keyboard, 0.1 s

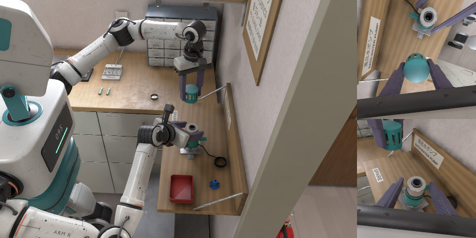R 70 757 737, 53 55 65, 78 0 -63, 68. L 66 694 864, 0 100 0, -90 0 -44, 57. Base. Camera 860, 2 69 72, 100 -3 0

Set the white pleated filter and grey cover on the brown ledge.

R> x23 L> x10
